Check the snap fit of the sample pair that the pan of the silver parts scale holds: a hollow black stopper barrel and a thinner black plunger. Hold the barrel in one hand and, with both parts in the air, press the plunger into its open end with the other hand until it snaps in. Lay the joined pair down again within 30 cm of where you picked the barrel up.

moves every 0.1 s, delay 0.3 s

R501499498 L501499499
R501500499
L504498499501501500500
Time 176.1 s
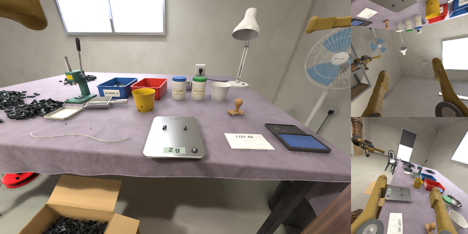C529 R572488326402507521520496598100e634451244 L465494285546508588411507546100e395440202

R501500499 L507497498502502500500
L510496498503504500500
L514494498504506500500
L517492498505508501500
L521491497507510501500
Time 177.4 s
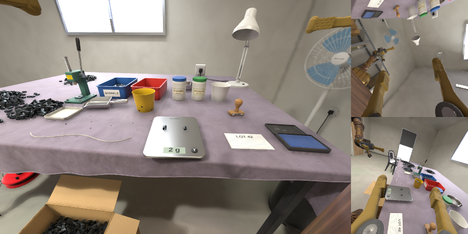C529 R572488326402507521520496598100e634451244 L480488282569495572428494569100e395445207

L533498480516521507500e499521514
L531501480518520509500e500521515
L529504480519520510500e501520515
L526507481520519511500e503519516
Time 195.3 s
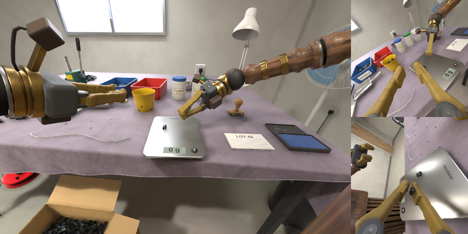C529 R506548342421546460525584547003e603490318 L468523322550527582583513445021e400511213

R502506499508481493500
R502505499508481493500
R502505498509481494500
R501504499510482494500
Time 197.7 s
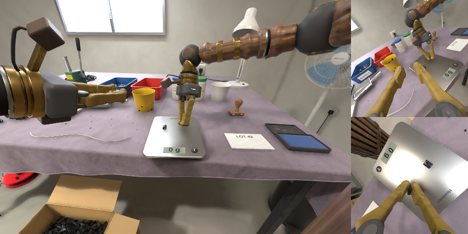C529 R507556343491592462466534588003e581489329 L468523322550527582583513445021e400511213

hold
L504500497
hold
hold
L504500498
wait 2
R501500499502497500500
R501500499504495500500
R501501499508491500500e486506503
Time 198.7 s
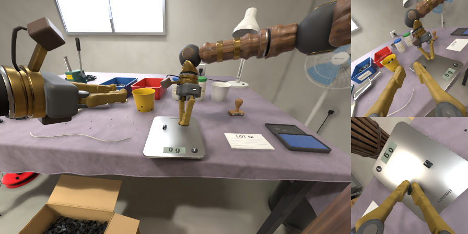C529 R507556343491592461466534588003e581489329 L468523322550527582583513445021e400511213

R501501499510489500500
R501501500513486500500
R501501500514484500500
R501501500514482500500
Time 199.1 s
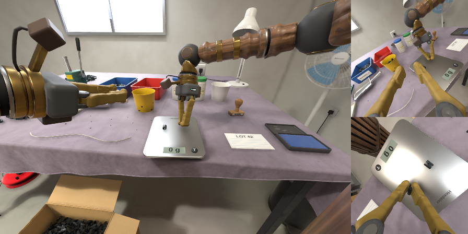C529 R507557343494594466460529587003e581490329 L468523322550527582583513445021e400511213

R501501499512481500500
R501500499510480500500
R501500499508478501500
R501500498506477501500e486505503
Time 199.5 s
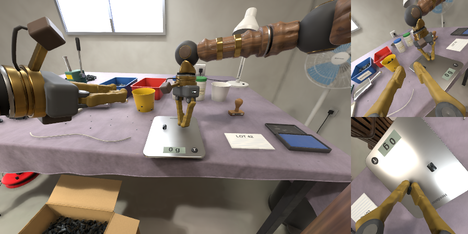C529 R507557343499598480445516582003e581488329 L468522322550527582583513445021e400511213

R500500498504477502500
R500500498503477502500
R500500498502477502500
R501500498502477501500
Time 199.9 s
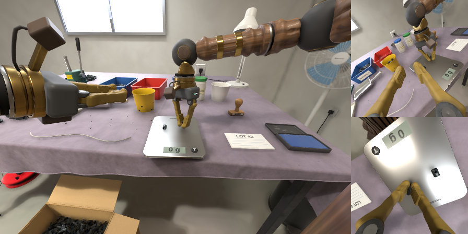C529 R507558343502599489426509566003e581488329 L468522322550527582583513445021e400511213

R501500498502477501497
R501500498502477501500
R500500498503477502500e489506502
R500500498503478502500
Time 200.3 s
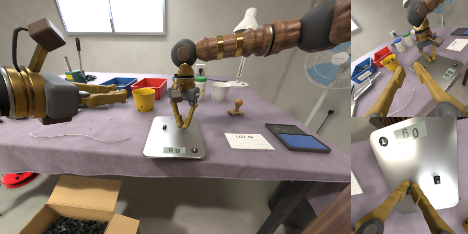C529 R507558343503600492411506545003e581488329 L468523322550527582583513445021e400511213

R501500498502480502503
R501500499502483501500
R501501499502487501500
R500501499501490500500
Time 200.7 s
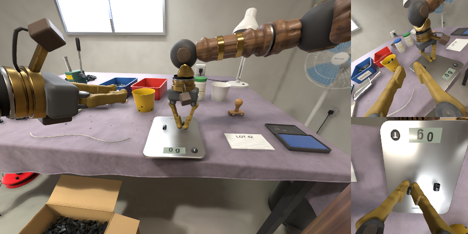C529 R507559342502600496402503520002e581488329 L468523322550527582583513445021e400511213

R500501499501493500500
R500502499501495500500
R501503499
hold
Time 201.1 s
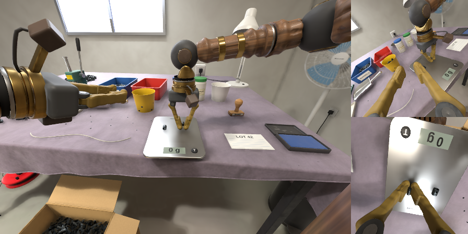C529 R507559342502600498400502505002e581488329 L468523322550527582583513445021e400511213

R501501499500499500506
R501500499
R501500499500500500503
hold
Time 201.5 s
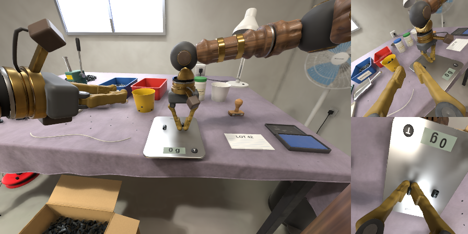C529 R507560342502600498400502502004e581488329 L468523322550527582583513445021e400511213

R501499499500500500504
hold
R501500498500500500504
hold
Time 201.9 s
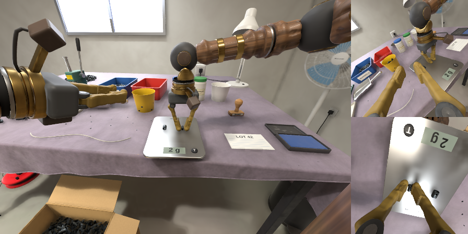C529 R507560343502600498400502502012e581488329 L468523322550527582583513445021e400511213

R501500499500500500506
hold
hold
hold
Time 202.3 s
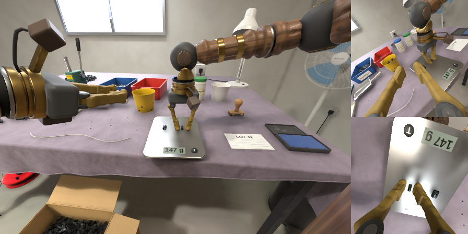C529 R507560342502600498400502502019e581488329 L468523322550527582583513445021e400511213

R500500499
R501495499
R501489498500501501500
R501485498499504502500
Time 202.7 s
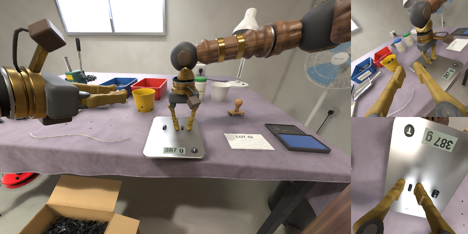C529 R507560343502600498400502501023e581488329 L468523322550527582583513445021e400511213

R501485498497507503500
R501489499495511505500
R500493499493515507500
R501496499492518509500e503506498
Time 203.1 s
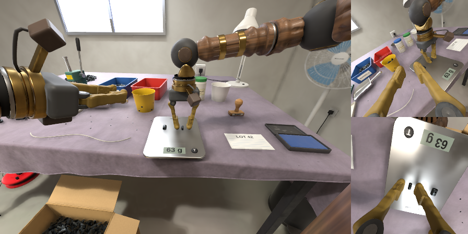C529 R507557342501600498400501504023e582486329 L468523322550527582583513445021e400511213

R500498498491520510500e505508497
R501498498491521510500
R501498498491521510500
R501498499491521510500
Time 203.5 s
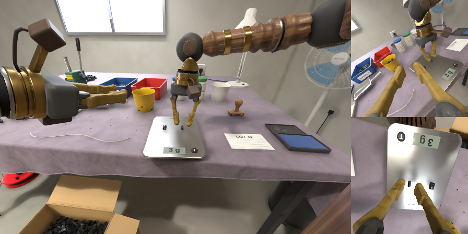C529 R507555342492599490402494521023e587487327 L468523322550527582583513445021e400511213

R501499499491521510500
R500498499491521510500
R500498499491521510500
R500498499491520510500
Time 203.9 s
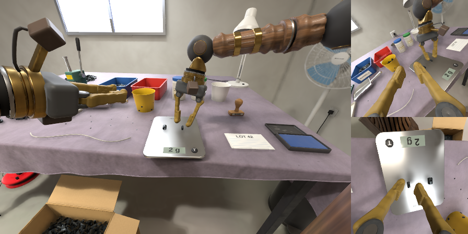C529 R507554342477596484411487545023e593486325 L468523322550527582583513445021e400511213

R501498499491520510500
R501498500491521510500
R501498499491521510500
R500498500491521510500
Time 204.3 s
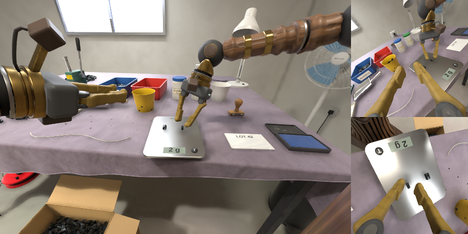C529 R506554342463591481426483566023e598485322 L468523322550527582583513445021e400511213

R500498500491521510500
R501498500491521510500
R501498500491521510500
R501499500491521510500
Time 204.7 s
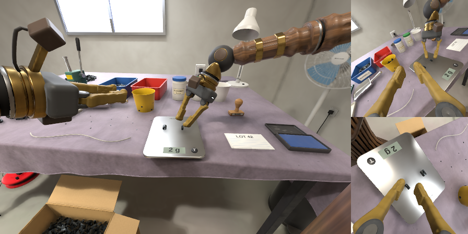C529 R506554342448584483446484583023e603484318 L468523322550527582583513445021e400511213

R501498500491521510500
R501498500491520510500
R501498500491520509500
R501499500492518508500
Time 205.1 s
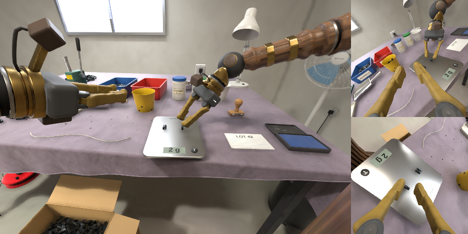C529 R506553343436576489470489595023e608483315 L468523322550527582583513445021e400511213

R502499500494515507500
R501500500495511506500
R501502499497508504500
R501503499498505502500
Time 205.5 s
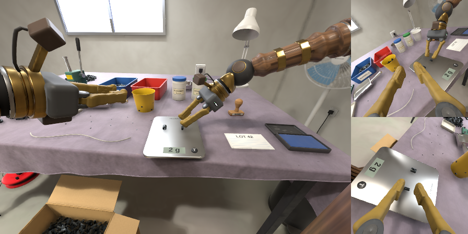C529 R506553343427568497492496600023e611482313 L468523323550527582583513445021e400511213

R501501499
hold
hold
hold
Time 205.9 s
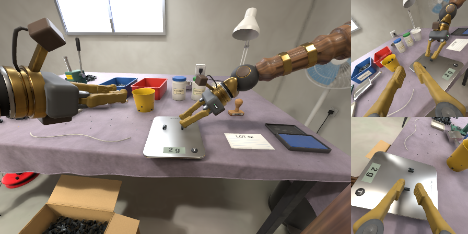C529 R506554343424565501501500600023e611482312 L468523323550527582583513445021e400511213

hold
R503501503
R505502506500499500500
R506503509500498501500
R505502509500498501500
R503504507
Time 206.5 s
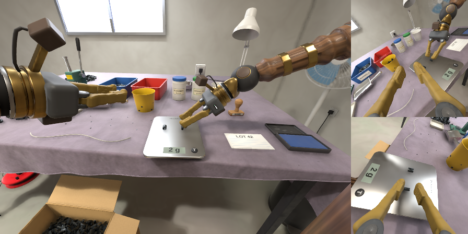C529 R506554344424565501502500600023e611482312 L468523322550527582583513445021e400511213

R501504504500499500500
R498504502
R496502500e487513509
R494500499e488514508
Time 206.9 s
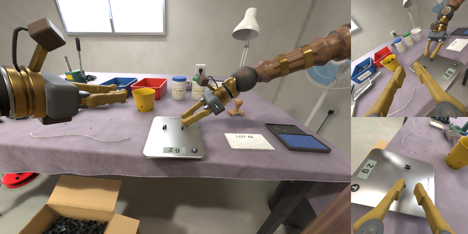C529 R508555347423564500500500600023e611483313 L468523322550527582583513445021e400511213

R495500499e487512509
R495499499e487511509
R494499499
R494499499
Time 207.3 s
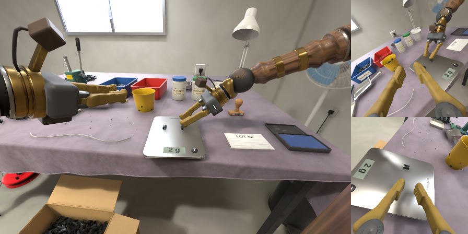C529 R506556347423564499499500600023e609484314 L468523322550527582583513445021e400511213

R495499499
R497497498
R499494497
R502493493
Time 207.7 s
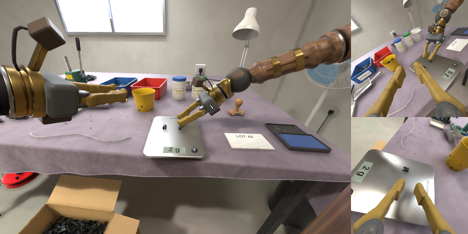C529 R504555347423564499499500600023e608485315 L468522322550527582583513445021e400511213

R504494489
R505496487
R504498487
R503498490
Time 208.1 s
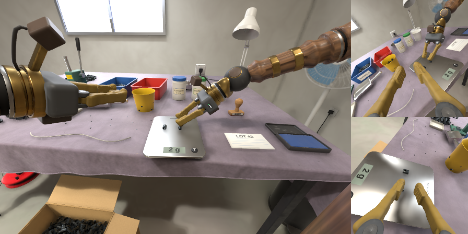C529 R503554346423564499499500600023e609484314 L468522322550527582583513445021e400511213

R502499494
hold
hold
hold
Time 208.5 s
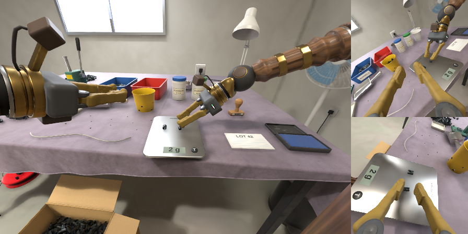C529 R504553343423564499500500600023e610483313 L468522323550527582583513445021e400511213

R500502499500498500500
R499504499500496500500
R497506499500494500500
R497508499500493500500
R497508499500494500500
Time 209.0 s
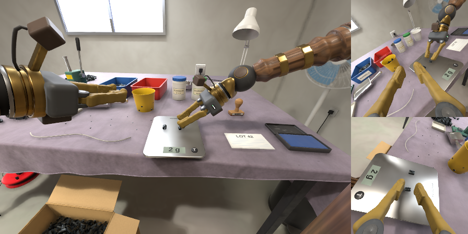C529 R504554343423564499498500600023e610483313 L468522322550527582583513445021e400511213

R498509498500495500500
R499508499501497500500
R500507498
R501505499
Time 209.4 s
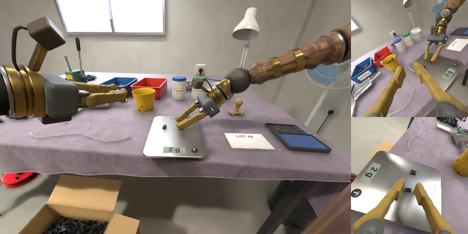C529 R503556343424564493491501600023e608486315 L468522323550527582583513445021e400511213

hold
hold
R501503499500500500490
R501503499500500500490
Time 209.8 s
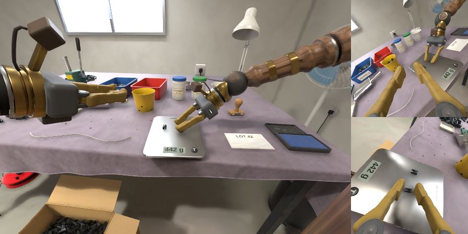C529 R502558343424564492489500599023e607486315 L468522322550527582583513445021e400511213

R501503499500500500490
R501503500500500499494
hold
hold
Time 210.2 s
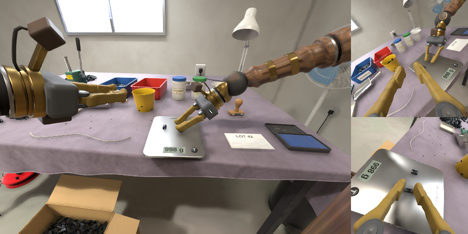C529 R502558343424564492489500599014e607487316 L468522323550527582583513445021e400511213

hold
R502503499500500500500
hold
L503500498
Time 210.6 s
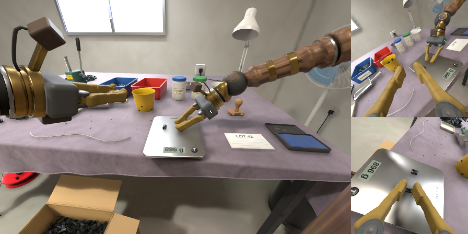C529 R502558343424564491489500599013e607487316 L468522323550527582583513445021e400511213

hold
hold
R502494499 L505501501
R501485499 L507502504
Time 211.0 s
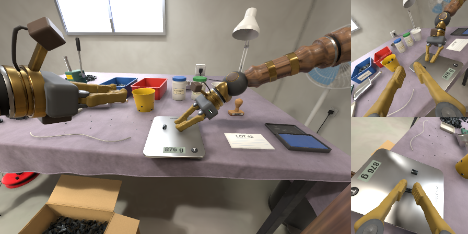C529 R502558343424564491489500599013e607487316 L468522322550527582583513445021e400511213

R498474500496502502500 L509503507
R496468502491505503500 L510503508
R493471503486508505500 L511504509
R491476505483510506500 L512504510
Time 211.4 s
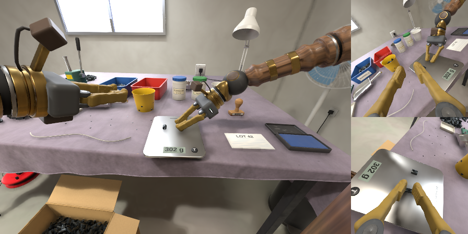C529 R502556343424564491489500599013e608485315 L469523324550527582582513445021e401511214

R490481505481511507500 L512505512
R489484505481511508500 L514505513
R489485506481511508500 L514506515
R489486505480511508500 L515506515
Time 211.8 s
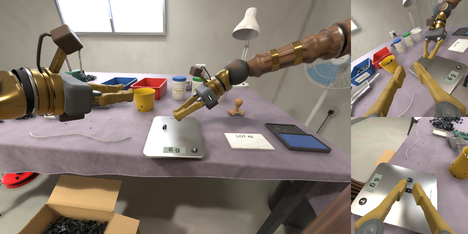C529 R500547344420559489498516599013e608484315 L471524328550527582582513445021e404512218

R489485505480511508500e485517508 L515506515
R489486505480511508500e485516508 L515506515
R490486506480511507500e485515508 L515505514500501500500
R490486506480511507500 L514504512
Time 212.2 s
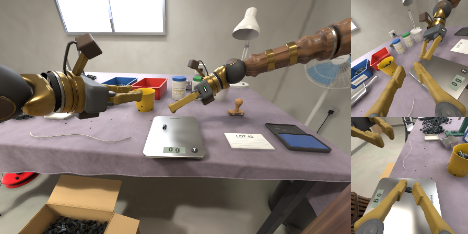C529 R496542346414549487507538592013e606485316 L475526333550527582582513445021e409512223

R490486506481511507500 L512504510
R490485505481512508500 L512504509
R490485506481512508500 L512504507
R491486506481511508500 L511504506
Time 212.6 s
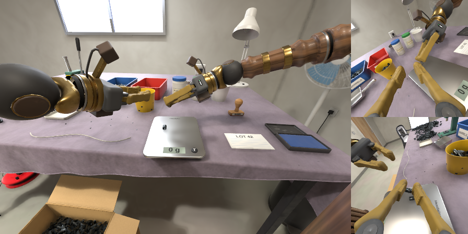C529 R492537348408538488514559580013e605488316 L479528339551527582582513445021e412512228

R491487505482510507500 L510503505
R492488505483509506500 L509503504
R494490503486508505500 L509502503
R496493502489507504500 L508502502
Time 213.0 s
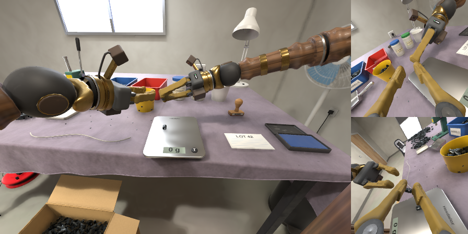C529 R488533351404528493518576563013e604489317 L481529342551527582582513444021e416512231

R498495501 L507501500
R500497500497502502500
L505500497
hold
